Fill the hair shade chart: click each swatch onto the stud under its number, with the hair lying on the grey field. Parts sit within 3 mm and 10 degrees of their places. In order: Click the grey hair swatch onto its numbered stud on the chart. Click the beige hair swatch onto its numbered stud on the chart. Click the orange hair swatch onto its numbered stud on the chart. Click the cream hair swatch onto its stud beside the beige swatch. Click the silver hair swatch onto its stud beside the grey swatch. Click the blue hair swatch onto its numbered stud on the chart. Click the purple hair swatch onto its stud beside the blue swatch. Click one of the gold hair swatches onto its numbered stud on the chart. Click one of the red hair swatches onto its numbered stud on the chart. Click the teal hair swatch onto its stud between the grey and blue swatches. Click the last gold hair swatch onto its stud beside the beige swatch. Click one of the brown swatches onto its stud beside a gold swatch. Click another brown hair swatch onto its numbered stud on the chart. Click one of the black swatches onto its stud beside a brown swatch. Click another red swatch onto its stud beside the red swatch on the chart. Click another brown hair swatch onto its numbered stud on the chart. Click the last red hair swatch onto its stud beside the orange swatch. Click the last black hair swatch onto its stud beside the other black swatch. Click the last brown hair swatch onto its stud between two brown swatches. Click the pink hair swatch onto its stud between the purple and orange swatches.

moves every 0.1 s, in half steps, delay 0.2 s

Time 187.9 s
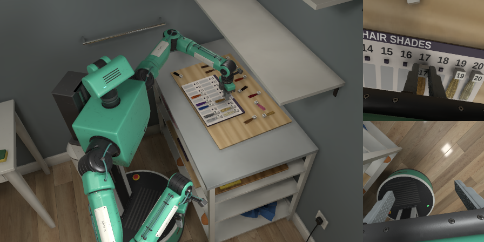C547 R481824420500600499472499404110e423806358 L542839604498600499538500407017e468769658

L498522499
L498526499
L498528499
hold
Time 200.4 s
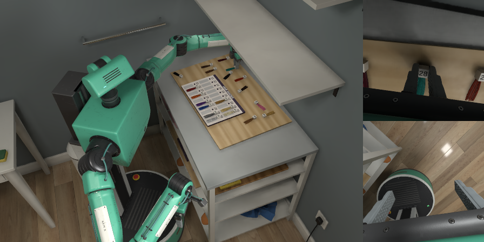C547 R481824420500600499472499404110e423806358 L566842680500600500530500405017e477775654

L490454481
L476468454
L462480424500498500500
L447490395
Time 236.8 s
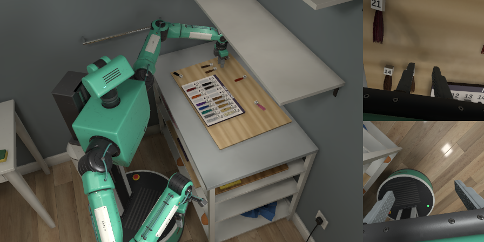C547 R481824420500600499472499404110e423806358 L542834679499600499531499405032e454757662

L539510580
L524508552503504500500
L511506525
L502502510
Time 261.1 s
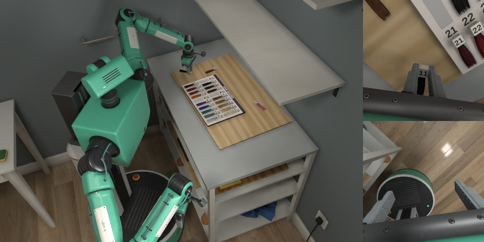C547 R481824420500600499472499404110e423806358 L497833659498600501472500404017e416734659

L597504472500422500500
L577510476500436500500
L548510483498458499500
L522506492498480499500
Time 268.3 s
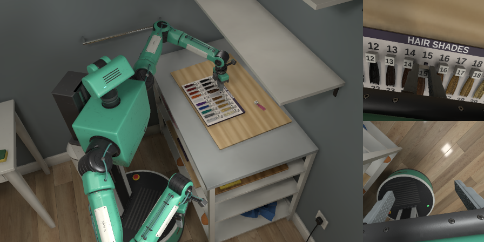C547 R481824420500600499472499404110e423806358 L535836621499600499538500408017e455757662

hold
hold
L500506500
L502512501
L502514501
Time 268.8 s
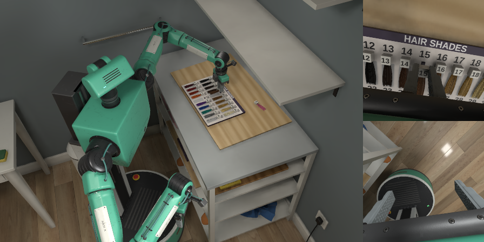C547 R481824420500600499472499404110e423806358 L535836620499600499538500408017e456757662

L499514502500498500500
L499516502
L497518500
L498520499
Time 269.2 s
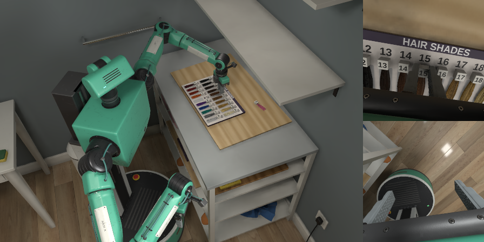C547 R481824420500600499472499404110e423806358 L536840621498600499539500408017e457758662

L498528499
L498530499
hold
L498518499
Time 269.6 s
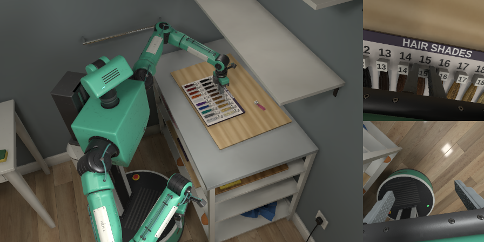C547 R481824420500600500472500404110e423806358 L536841621499600499539500408017e458759662

L498508499
L498500499
L498494499
L498492499
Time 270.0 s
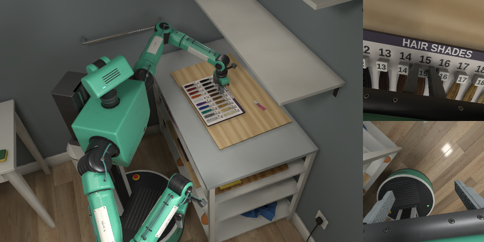C547 R481824420500600499472499404110e423806358 L536841621498600499539500408017e457759662

hold
hold
L498492499500500500510
L498492499500500500508
hold
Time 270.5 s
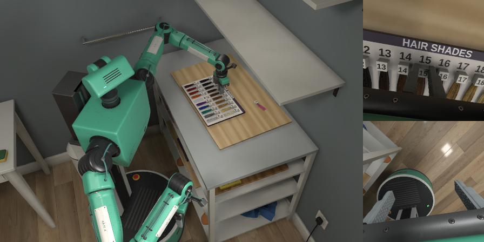C547 R481824420500600499472499404110e423806358 L536841621498600499539500408017e457759662

hold
L497498500
L498488499
L498476499500502500500
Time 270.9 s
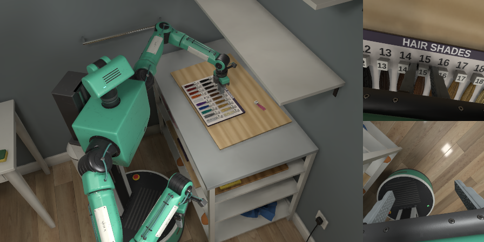C547 R481824420500600499472499404110e423806358 L536840621498600499539500408025e457758662

L504470495500506500500
L513472490500514500507
L541482477500534500500
L571492463501556498500
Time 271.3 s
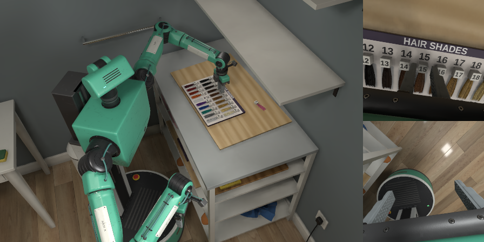C547 R481824420500600499472499404110e423806358 L537836620498600499537500407025e457758662

L601498449501578498500
L617498439501592498500e616578443
L624500434500598497500
L621498434500598497500
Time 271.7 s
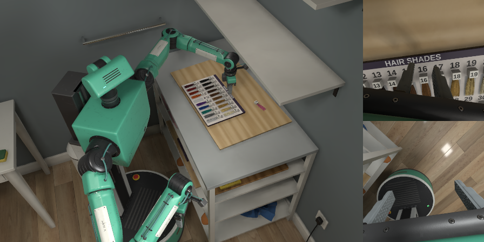C547 R481824420500600499472499404110e423806358 L555834612498600500490500401032e477773654

L606504443500586497500
L586508454500570497500
L552508473503544497500
L524506487503522497500
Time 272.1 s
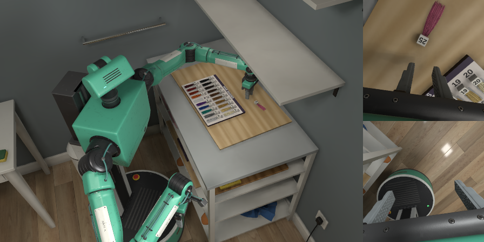C547 R482824420500600499472499404110e423806358 L579835599499600499430499429032e497783639

L508502496
hold
L497498500500500500500
L497498500
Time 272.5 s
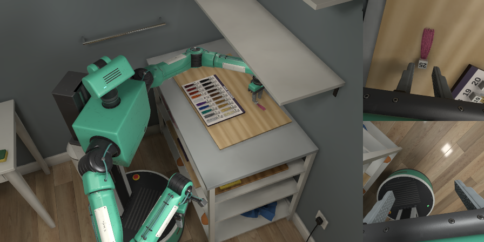C547 R481824420500600499472499404110e423806358 L585836596500600500420500441032e500784636

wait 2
L500506500
L500516500
L499526502
L499528502500500497500
L500522500
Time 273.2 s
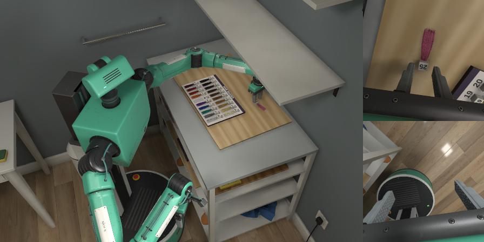C547 R481824420500600499472499404110e423806358 L585839596500600500420500441032e500785635

L497514500500500500468
hold
hold
hold
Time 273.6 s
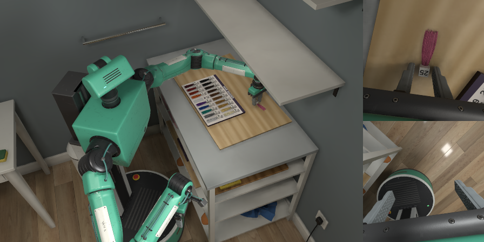C547 R481824420500600499472499404110e423806358 L585844597500600500420500441022e500787635

hold
L500494500
L498490499
L498476499
L497462500e500484503
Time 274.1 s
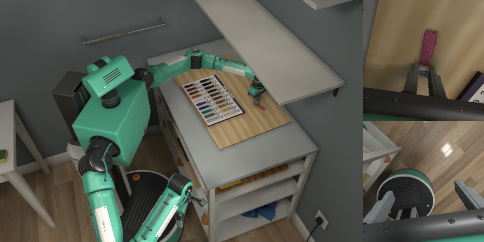C547 R481824420500600499472499404110e423806358 L585843597500600500420500441017e500787635

L489456501500506500500
L476456503500514500500
L447468507500536500500
L413482516500560500500
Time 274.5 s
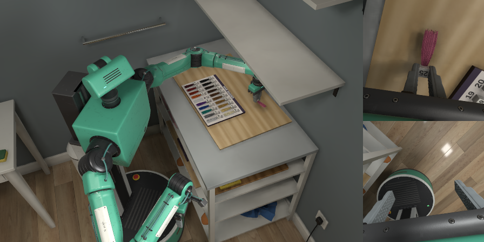C547 R481824420500600499472499404110e423806358 L584836597500600500418500443017e499783637

L380492524500582500500
L359496528497598500500
L345498529499608502500
L345500529499608502500
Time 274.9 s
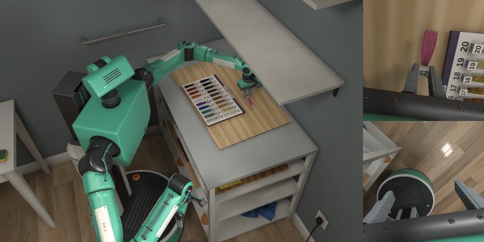C547 R481824420500600499472499404110e423806358 L568833600501600500402501479017e487778648

L345500529500608503500
L346502527500606503500e382412534
L368506523500590503500e404428518
L395512519499574502500e423444508
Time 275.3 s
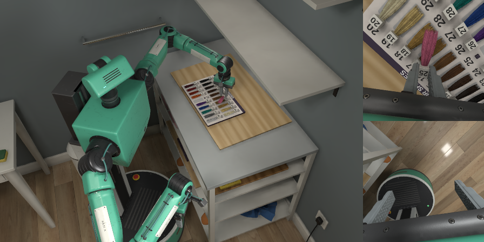C547 R481824420500600499472499404110e423806358 L531833607500600499423500564017e454757662

L432512513499548502500
L462510507499524502500
hold
L496500499500502500500
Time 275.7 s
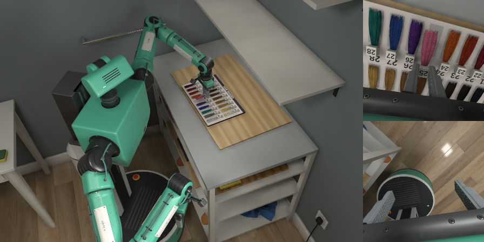C547 R481824420500600499472499404110e423806358 L511835610498600499460500592017e442748663

hold
L497498500
hold
hold
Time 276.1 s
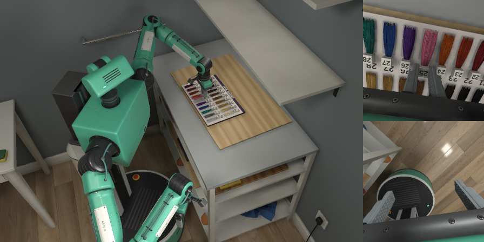C547 R481824420500600499472499404110e423806358 L511836610498600499462500592017e442748663

L500506500
L503514500500498500500
L503516500
L500514500
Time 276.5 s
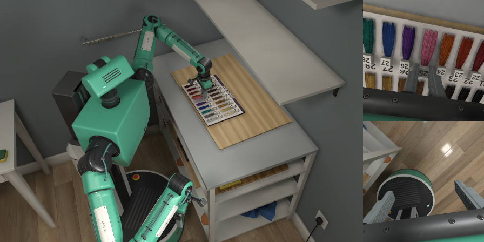C547 R481824420500600499472499404110e423806358 L511837610498600498461501592017e443748663

L499516502
L497518500
L497522500
L497528500
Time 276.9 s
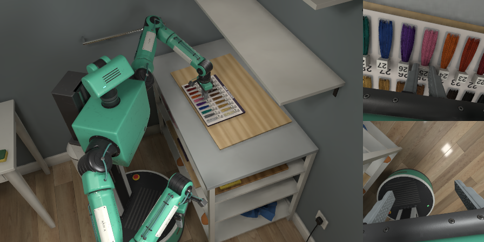C547 R481824420500600499472500404110e423806358 L511841610498600499461501592017e444749663

L497530500
L497528500
L497518500
L497506500
